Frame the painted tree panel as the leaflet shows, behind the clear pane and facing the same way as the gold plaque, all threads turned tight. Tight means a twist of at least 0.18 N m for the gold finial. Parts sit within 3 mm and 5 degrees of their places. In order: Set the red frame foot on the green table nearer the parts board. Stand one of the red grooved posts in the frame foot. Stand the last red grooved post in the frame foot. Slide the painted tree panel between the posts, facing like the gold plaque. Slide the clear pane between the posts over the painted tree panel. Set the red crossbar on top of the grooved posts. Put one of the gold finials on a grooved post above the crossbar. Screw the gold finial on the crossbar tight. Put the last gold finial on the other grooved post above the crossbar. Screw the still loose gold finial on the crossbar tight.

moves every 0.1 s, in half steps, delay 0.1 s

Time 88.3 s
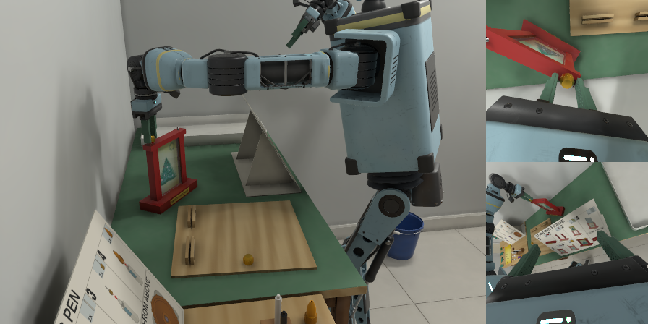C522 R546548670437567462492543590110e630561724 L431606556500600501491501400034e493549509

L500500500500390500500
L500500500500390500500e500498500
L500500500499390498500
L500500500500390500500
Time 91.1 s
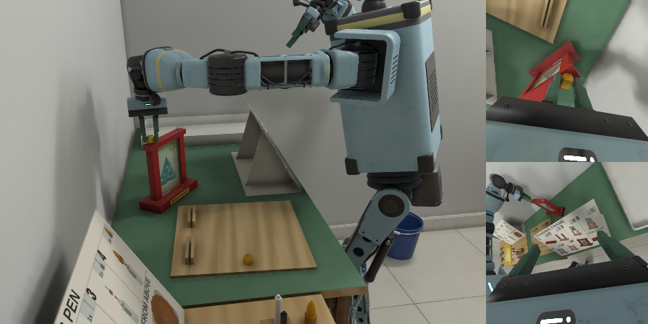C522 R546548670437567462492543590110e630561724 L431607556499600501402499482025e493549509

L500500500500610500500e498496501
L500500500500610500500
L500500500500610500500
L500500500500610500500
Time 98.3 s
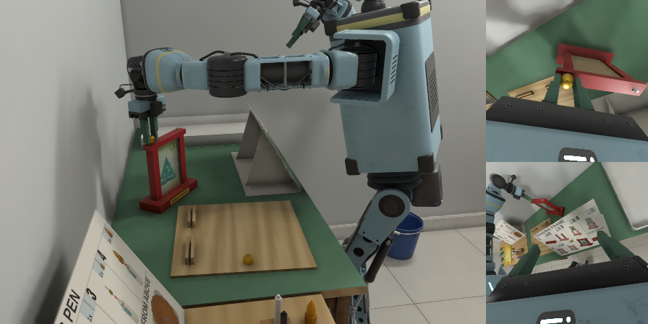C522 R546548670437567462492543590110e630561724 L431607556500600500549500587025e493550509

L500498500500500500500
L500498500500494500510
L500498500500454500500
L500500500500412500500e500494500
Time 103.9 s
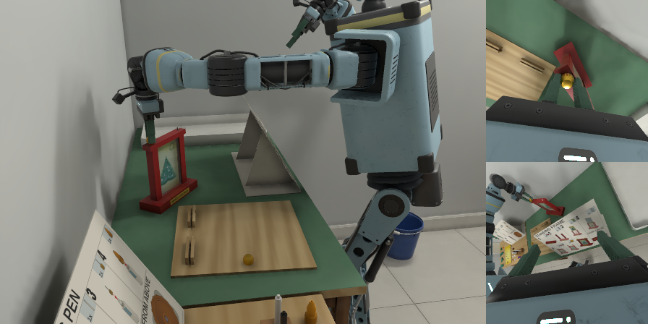C522 R546548670437567462492543590110e630561724 L431607556500600501471499596025e493549509

L500500500500610500500e500496500
L500500500502602499500
L500500500500564500500
L500500500500524500500
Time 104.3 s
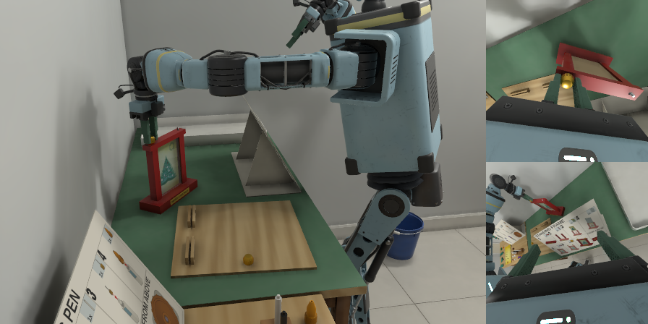C522 R546548670437567462492543590110e630561724 L431607556500600500546500589025e493550509

hold
hold
L500500500500454500510
L500500500500410500509
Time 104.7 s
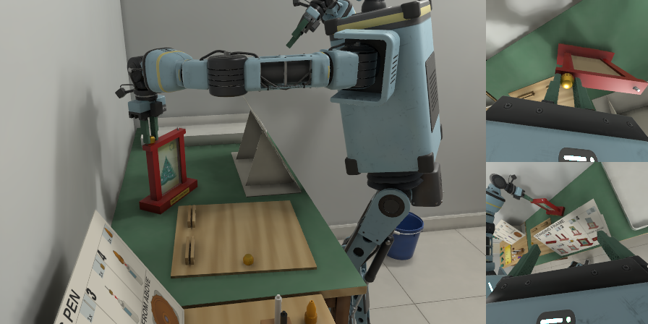C522 R546548670437567462492543590110e630561724 L431607556500600500546500589025e493550509

L500500500500396500500e500496500
L500500500500396500500
L500498500500394500500
L500500500500394500500
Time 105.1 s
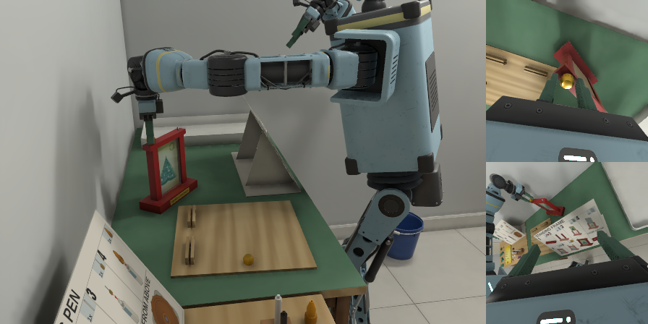C522 R546548670437567462492543590110e630561724 L431607556499600501470499595035e493549509

L500500500500396500500e500496500
L500500500499396498500
L500500500499394498500
L500502500500394500500e499498498
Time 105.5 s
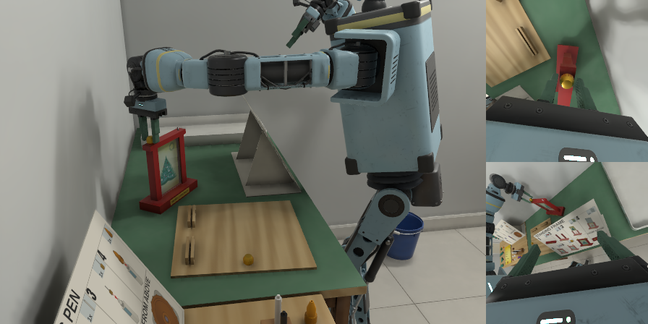C522 R546548670437567462492543590110e630561724 L431607556500600501411500545034e493549509

L500500500498394501500
L500498500500394500500
L500500500500394500500
L500502500500394500500e500496500
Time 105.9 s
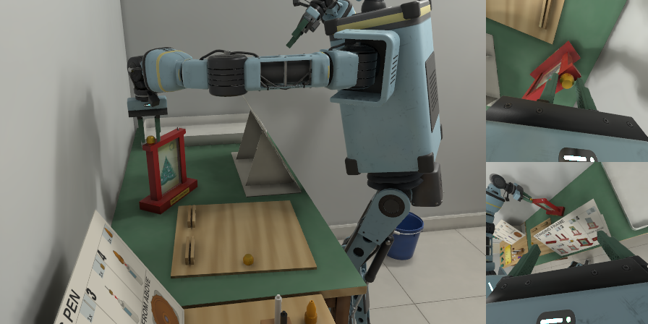C522 R546548671437567462492543590110e630561724 L431607556499600501406500467034e493549509

L500500500500394500500
L500498500500396500500
L502502499499394498500
L500500500499394498500e501496502
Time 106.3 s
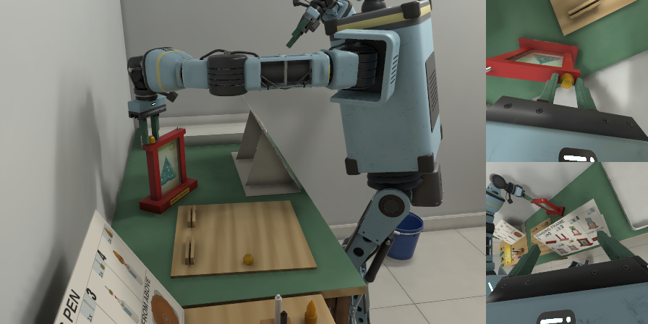C522 R546548670437567462492543590110e630561724 L431607556499600501458500409034e493549508

L500500500500394500500
L500498500500394500500
L500500500500394500500e500498500
L500500500500394500500
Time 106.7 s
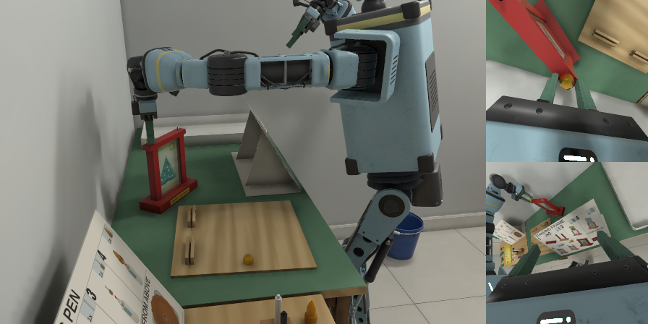C522 R546548670437567462492543590110e630561724 L431607556500600501536501407034e493549509

L500500500500394500500
L500502500500394500500e500496500
L500500500500394500500
L500498500500396500500
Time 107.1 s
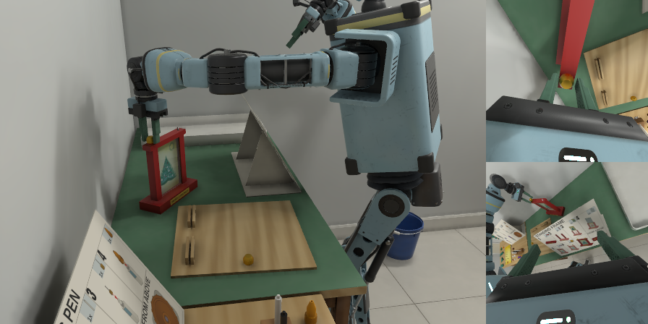C522 R546548670437567462492543590110e630561724 L431607556500600501592501461034e493549509

L500500500500396500500
L500500500500410500466
L500500500500482500500e499496503
L500502500500562500500
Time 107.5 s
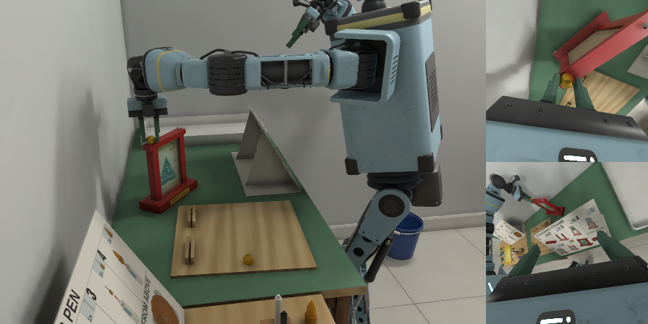C522 R546548670437567462492543590110e630561724 L431607556499600501597500526025e493549508

L500502500500598500500
L500502500500604500500
L500502500500606500500e500496500
L500502500500606500500
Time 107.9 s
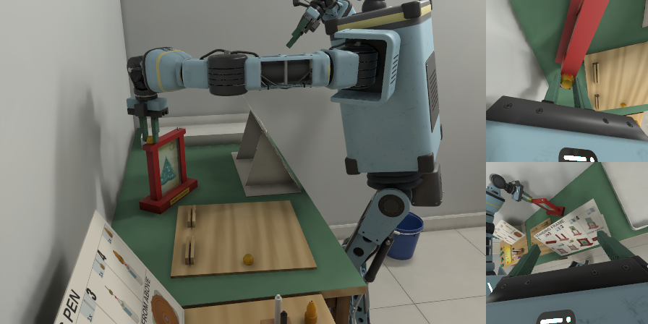C522 R546548670437567462492543590110e630561724 L431607556500600501590501457025e493549509

L500502500500606500500
L500502500500606500500
L500502500500604500500e499498498
L500502500500606500500
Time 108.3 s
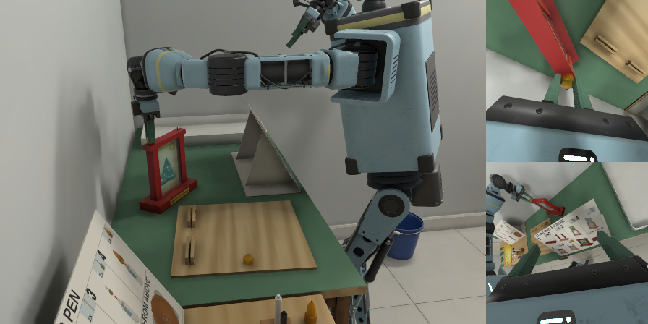C522 R546548670437567462492543590110e630561724 L431607556500600500531500405025e493549509

L500502500502606499500
L500502500502606499500
L500502500502604499500e500498500
L500502500500606500500
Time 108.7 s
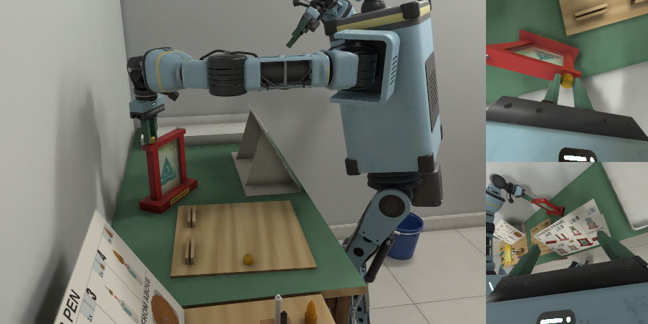C522 R546548670437567462492543590110e630561724 L431607556500600500454500411025e493549509

L500502500500606500500
L500502500502604499500
L500502500502604499500e500498500
L500502500500602500500
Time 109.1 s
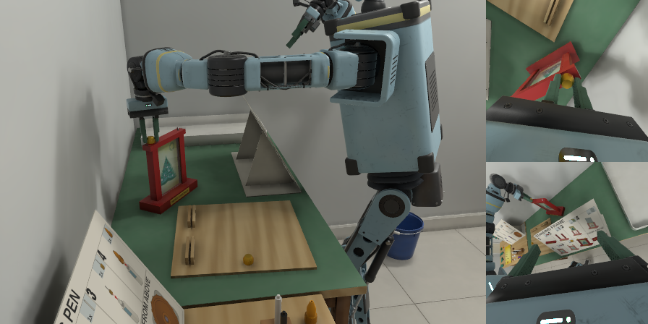C522 R546548670437567462492543590110e630561724 L431607556500600501405500470025e493550509

L500502500500584500500
L500502500500564500500
L500502500500554500500
L500502500500552500500
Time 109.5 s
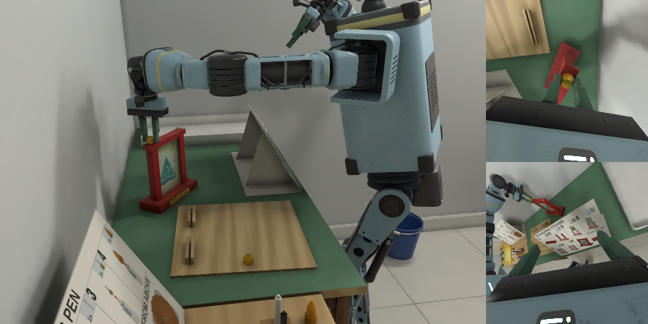C522 R546548670437567462492543590110e630561724 L431607556499600500404499529025e493550509

L500502500500552500500
L500502500502552499500e500496500
L500502500502554499500
L500502500500554500500
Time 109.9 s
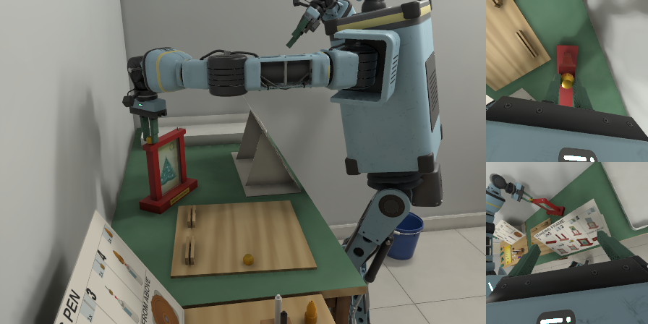C522 R546548670437567462492543590110e630561724 L431607556500600501423499563025e493550509

L500502500500552500500
L500502500500550500500
L500500500500498500500
hold
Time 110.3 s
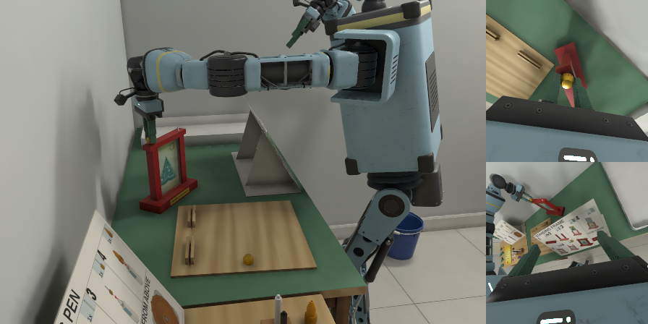C522 R546548670437567462492543590110e630561724 L431607556500600501448499585025e493550509

hold
hold
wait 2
L500502500500510500500
L500504500500522500500
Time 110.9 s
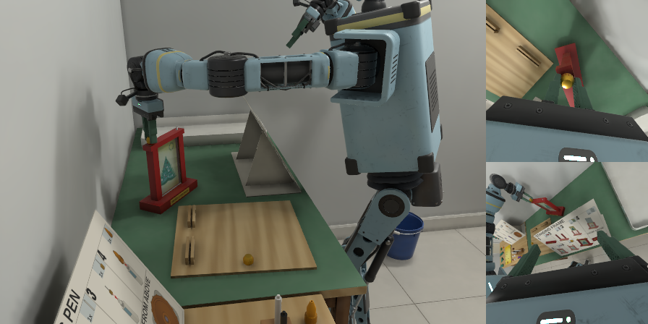C522 R546548670437567462492543590110e630561724 L431607556500600501440499580025e493550509

L500504500500528500500
L500506500500530500500
L500506500500530500500
L500506500500528500500
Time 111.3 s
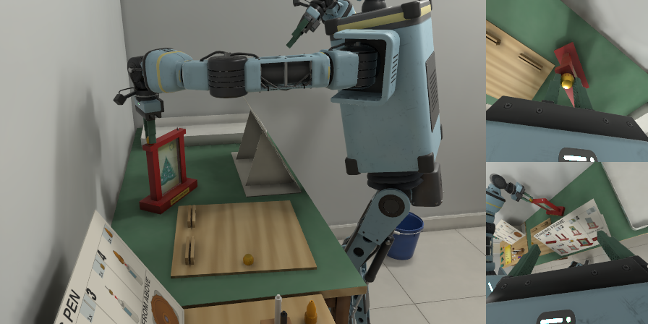C522 R546548670437567462492543590110e630561724 L431607556500600501455499589025e493550509

L500504500500518500500
hold
hold
L500500500500500500500
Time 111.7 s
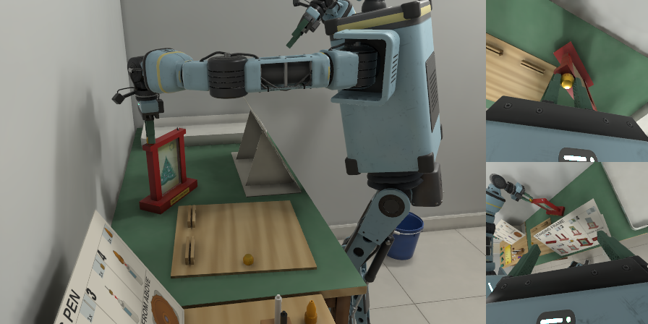C522 R546548670437567462492543590110e630561724 L431607556499600501466499594025e493551509

hold
hold
hold
L500500500500500500521
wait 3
